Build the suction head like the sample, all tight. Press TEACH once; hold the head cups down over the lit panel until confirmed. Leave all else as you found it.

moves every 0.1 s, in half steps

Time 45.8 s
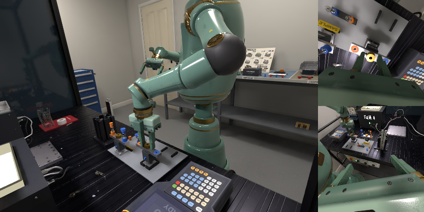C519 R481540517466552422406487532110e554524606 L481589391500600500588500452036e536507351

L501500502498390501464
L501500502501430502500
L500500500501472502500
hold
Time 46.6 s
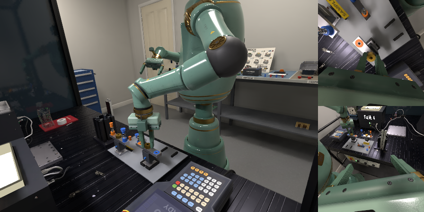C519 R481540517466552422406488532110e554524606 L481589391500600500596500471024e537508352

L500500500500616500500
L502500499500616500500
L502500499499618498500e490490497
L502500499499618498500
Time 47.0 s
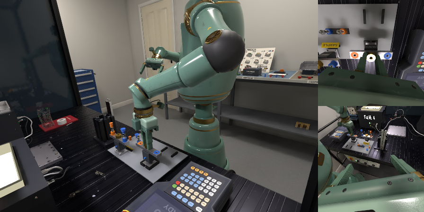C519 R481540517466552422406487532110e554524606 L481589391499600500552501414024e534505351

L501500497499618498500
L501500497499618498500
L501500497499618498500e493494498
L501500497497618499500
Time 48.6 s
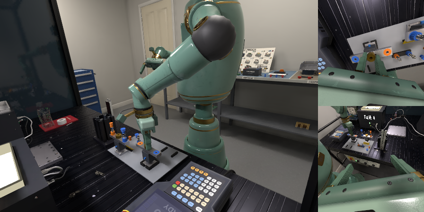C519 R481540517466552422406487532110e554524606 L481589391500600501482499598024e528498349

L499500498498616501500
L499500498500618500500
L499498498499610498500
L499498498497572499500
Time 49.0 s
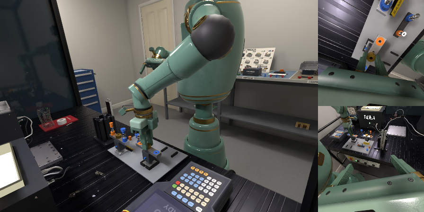C519 R481540517466552422406487532110e554524606 L481589391500600501560499580024e528497349

L499498498498530501500
hold
hold
L499500498500516500500
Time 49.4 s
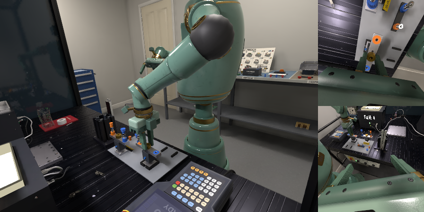C519 R481540517466552422406488532110e554524606 L481589391500600500570500572023e527497349

L499500498500528500500
L499500498500522500500
hold
hold
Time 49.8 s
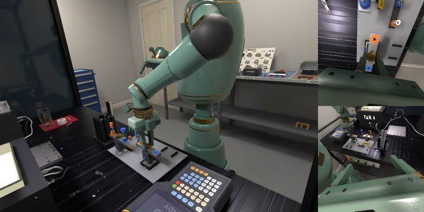C519 R481540517466552422406487532110e554524606 L481589391501600501578499563024e527497349

L500500500498514501500
L500500500498524501500
hold
L500500500500508500500
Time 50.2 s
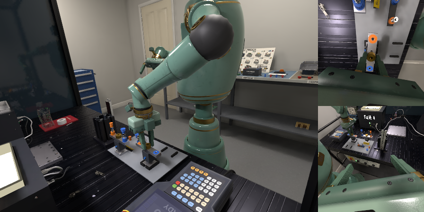C519 R481540517466552422406487532110e554524606 L481589391500600500584500555024e527497349

hold
hold
L500490500501482502500
L500478500501456502500
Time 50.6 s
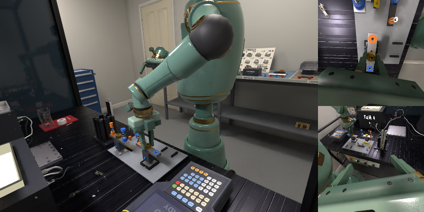C519 R481540517466552422406488532110e554524606 L481588391500600500582500558024e527496349

L499466504500426500500
L497462510500402500500
L495466521500388500500
L494476530500386500500e504526505
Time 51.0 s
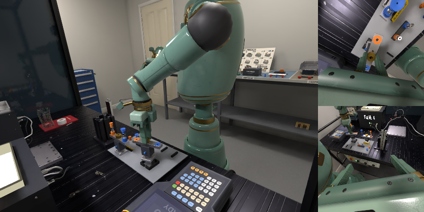C519 R481540517466552422406487532110e554524606 L481582393500600500530500595023e526492348

L493490539500386500500
L493500541500386500500
L493508541500386500500
L493510541500386500504
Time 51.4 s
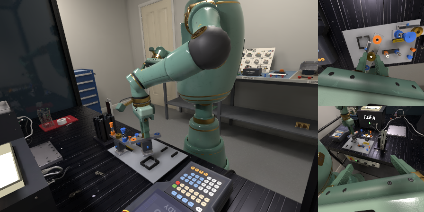C519 R481540517466552422406488532110e554524606 L479581400500600500460500592023e527504351

L493512539500384500500
L493514539500386500508e499560528
L493516539501386502500
L494518538498386501515
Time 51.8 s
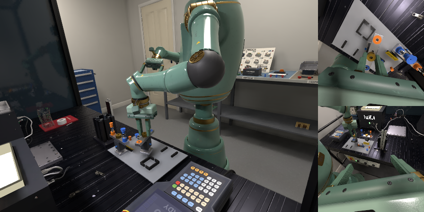C519 R481540517466553422406488532110e554524606 L477585409500600500403500523024e526516357

L494518536500384500500
L493522534500386500490e500550536
L494524532500388500500e504550537
L497524529500394500500e504544535
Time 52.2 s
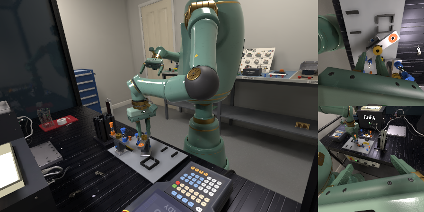C519 R481540517466552422406487532110e554524606 L476589415500600500412500453029e526526364

L498524520500416500500e506532528
L502532512502444499500
L506534506503472497500
hold
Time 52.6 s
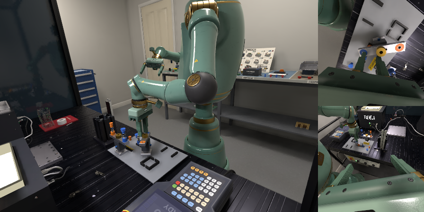C519 R482540518466552422406487532110e555524606 L474589418498600498449497414030e526530368

L511532500504498494500
hold
hold
L509524501
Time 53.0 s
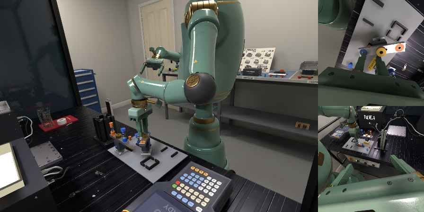C519 R482540518466552422406487532110e554524606 L474589418498600497450497414030e525530368

L507516502
L504510501
L503506501
L501502502
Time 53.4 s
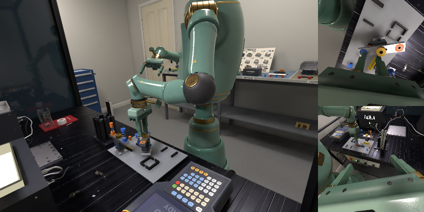C519 R481540517466552422406488532110e554524606 L474589418500600498450498414029e525530367

L501498502
L500496500
L500494500
L502490499
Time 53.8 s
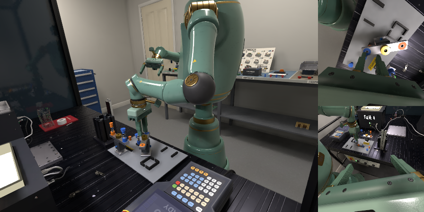C519 R481540517466552422406487532110e554524606 L474589418500600499450500414029e525529367

L502486499
L500482500
L500480500500500500503
L502482495
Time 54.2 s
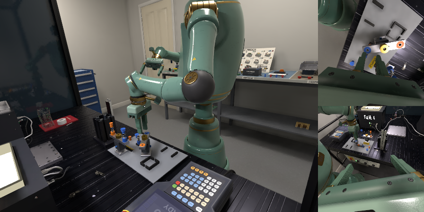C519 R481540517466552422406487532110e554524606 L474586418500600500449500414029e524528366

L504484486500500500509
L507490472
L511494460
L512498457
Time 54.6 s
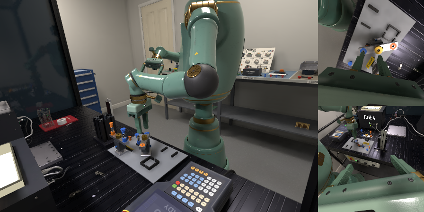C519 R481540517466552422406488532110e554524606 L475583413500600500449500414038e526523361

L508500463e522476477
L505500479e516490490
L502500493500500500503e508498497
hold
